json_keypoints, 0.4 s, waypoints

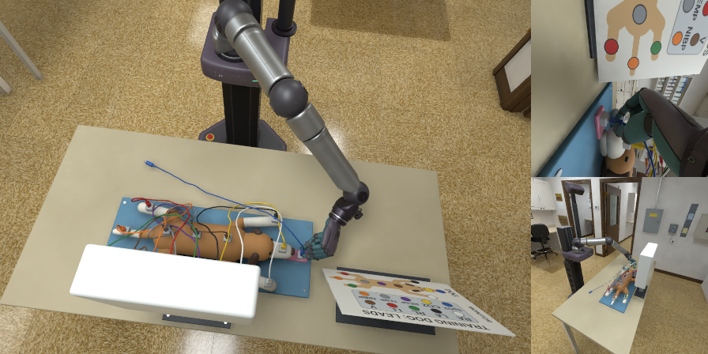R 657 308 59, 26 -77 -58, 96 26 8, 0, tips 13 38 123, 16 59 125, 7 45 63, -11 43 56, -22 42 51. Base. Camera 920 159 1079, -44 0 -90, -12 99 5
{"arm": {"points": [626.5, 400.2, 129.4, 647.5, 305.1, 58.6, 666.8, 310.3, 60.3], "thumb": [12.8, 38.2, 123.2], "index": [15.6, 59.2, 125.5], "middle": [6.8, 44.7, 62.9], "ring": [-10.5, 42.7, 56.0], "little": [-22.0, 41.7, 51.0]}, "base": [0.0, 0.0, 0.000]}

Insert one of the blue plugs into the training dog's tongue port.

{"arm": {"points": [628.5, 398.3, 120.2, 648.2, 303.0, 49.2, 667.5, 308.1, 50.6], "thumb": [20.2, 68.8, 107.7], "index": [22.8, 23.9, 106.3], "middle": [6.8, 44.8, 62.9], "ring": [-10.7, 42.8, 55.6], "little": [-21.6, 41.8, 51.0]}, "base": [-0.1, -0.1, 0.000]}
